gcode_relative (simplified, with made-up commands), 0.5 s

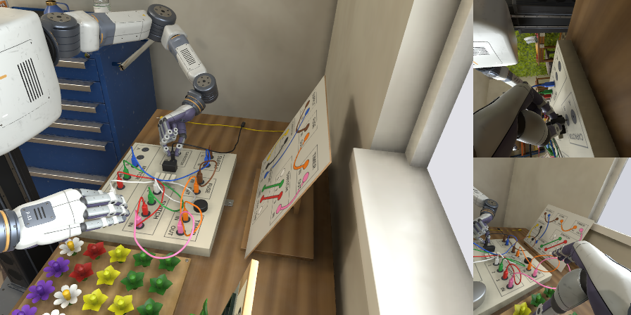R 463 -207 187, 4 56 -83, 67 60 44, 96, tips 15 -12 123, 21 106 124, 4 106 125, -13 107 122, -28 104 102. L 408 184 58, 34 -71 -62, 86 49 -9, 0, tips 16 -36 124, 16 -57 125, 7 -45 62, -10 -43 55, -22 -42 51. Base. Camera 850 -546 661, -26 76 -60, 94 34 2

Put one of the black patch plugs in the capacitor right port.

T2 G91 G1 X0.0 Y-0.1 Z-2.4 A-1.3 B2.2 C0.0 S0.1
T2 M100 (thumb) 2.5 -10.0 -6.0
T2 M100 (index) 2.4 8.8 -6.8
